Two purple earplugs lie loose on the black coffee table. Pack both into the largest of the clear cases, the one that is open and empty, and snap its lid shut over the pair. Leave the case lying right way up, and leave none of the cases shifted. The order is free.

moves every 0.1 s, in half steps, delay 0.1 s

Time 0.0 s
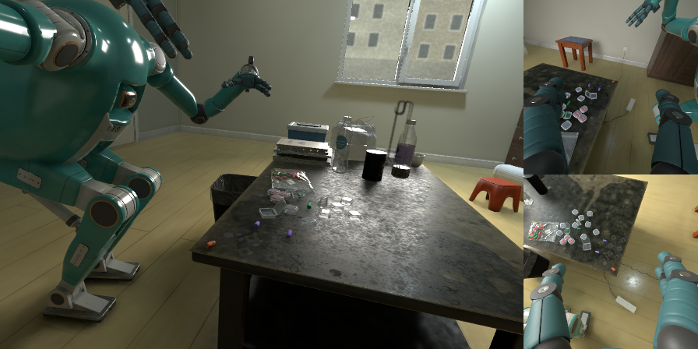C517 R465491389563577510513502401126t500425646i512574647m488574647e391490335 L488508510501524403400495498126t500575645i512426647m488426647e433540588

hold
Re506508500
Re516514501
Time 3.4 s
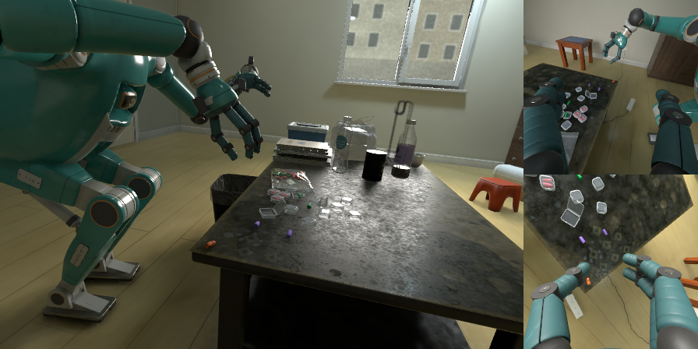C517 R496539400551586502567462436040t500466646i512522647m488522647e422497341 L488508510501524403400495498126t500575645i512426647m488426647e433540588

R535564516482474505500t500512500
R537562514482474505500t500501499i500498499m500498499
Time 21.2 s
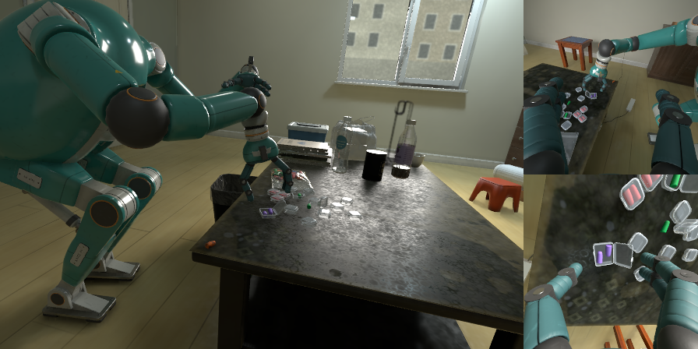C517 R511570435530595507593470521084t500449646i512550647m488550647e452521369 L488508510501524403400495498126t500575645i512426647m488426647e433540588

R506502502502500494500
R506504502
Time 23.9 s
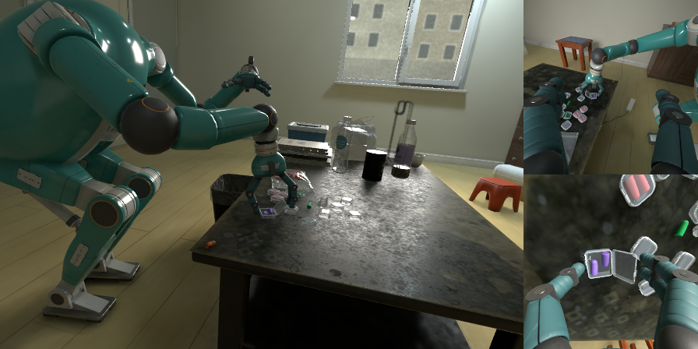C517 R514581436521598505595479521078t500453646i512548647m488548647e455525376 L488508510501524403400495498126t500575645i512426647m488426647e433540588

R498500498i500496500m500495500
R496500500500500498500i500495500
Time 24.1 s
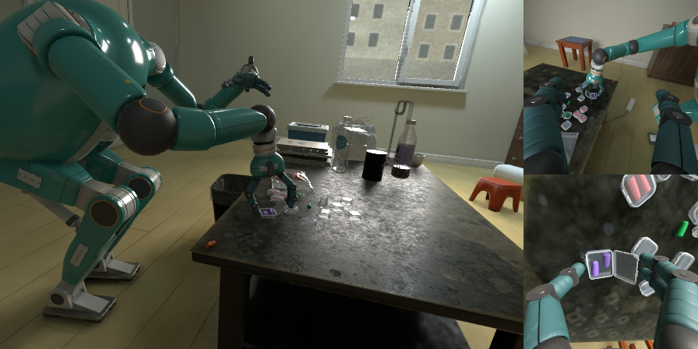C517 R514581436521598505595479521076t500454646i512547647m488547647e455525375 L488508510501524403400495498126t500575645i512426647m488426647e433540588

R494498500501500490500t500502500i500495500m500495500
R494496498505500484500t500502500i500495500m500495500
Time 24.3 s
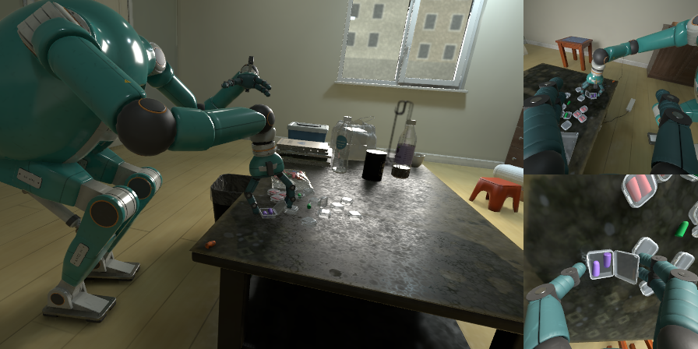C517 R514581436526596505594473521071t500455646i512543647m488543647e453525374 L488508510501524403400495498126t500575645i512426647m488426647e433540588

R494496496505500482500t500502500
R492496499503500482500i500499500m500499500
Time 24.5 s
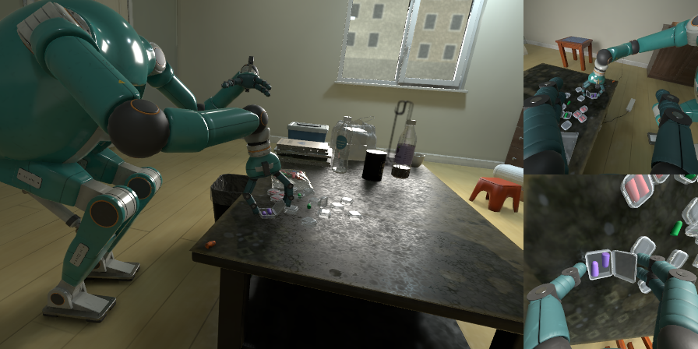C517 R513580436531595507593468521068t500456646i512541647m488541647e451525371 L488508510501524403400495498126t500575645i512426647m488426647e433540588

R492498499503500484500t500505500i500496500m500497500
R492498499505500484500i500495500m500495500
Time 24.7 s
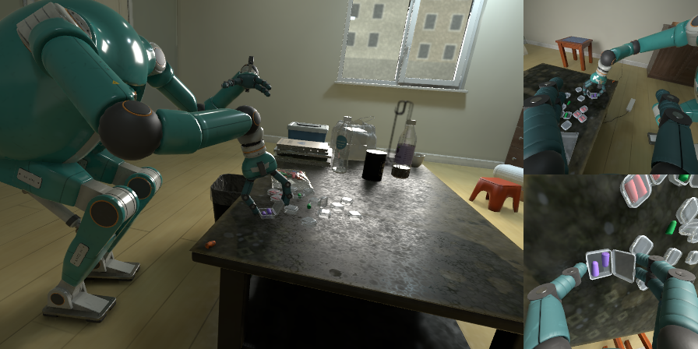C517 R512580435538592508590461520065t500458646i512540647m488540647e449526369 L488508510501524403400495498126t500575645i512426647m488426647e433540588

R492498497505500484500t500505500
R492498499503500486500t500502500i500499500m500499500
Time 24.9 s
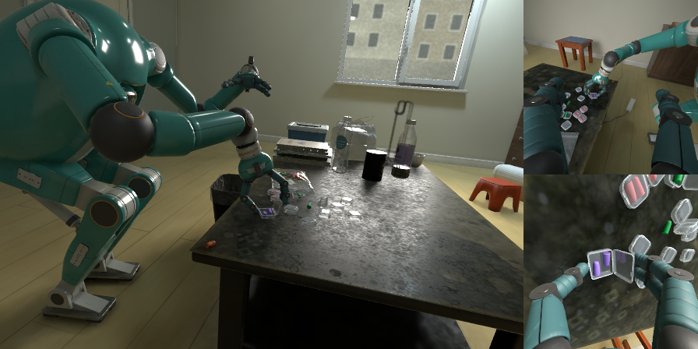C517 R512579435544589510587455519059t500461646i512537647m488537647e446527367 L488508510501524403400495498126t500575645i512426647m488426647e433540588

R494498500503500486500t500505499i500496499m500496499
R494500498503500488500t500503500i500497500m500497500
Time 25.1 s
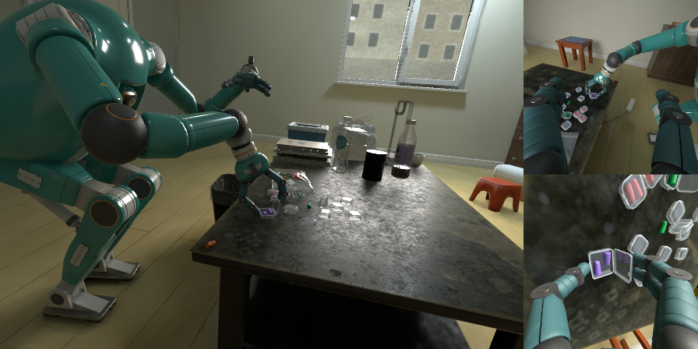C517 R511579435548587510585451519058t500462646i512536646m488536647e444527365 L488508510501524403400495498126t500575645i512426647m488426647e433540588

R494500498503500488500i500498500m500498500
R494500498501500488500t500504500i500497500m500496500
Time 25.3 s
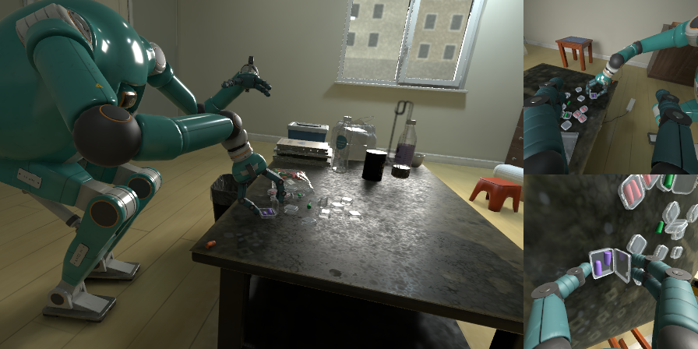C517 R510579435551585511583447518054t500464646i512534646m488534646e442528364 L488508510501524403400495498126t500575645i512426647m488426647e433540588

R494500498501500490500t500501500i500500501m500499500
R494502498503500490500t500504499i500497500m500497500
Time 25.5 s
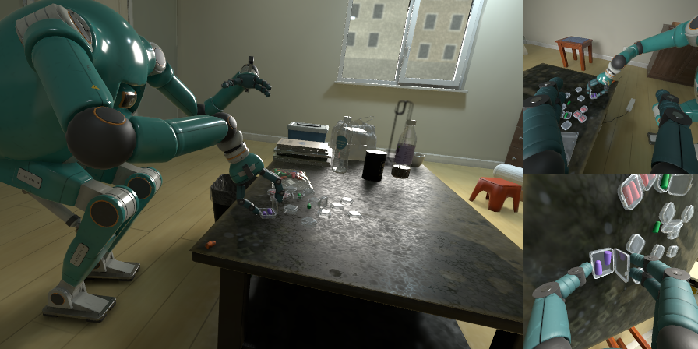C517 R510579435556582512580443518051t500466646i512534647m488533646e441528363 L488508510501524403400495498126t500575645i512426647m488426647e433540588

R494502498503500490500t500503500i500497500m500497500
R494502498501500492500t500502500i500498500m500499500
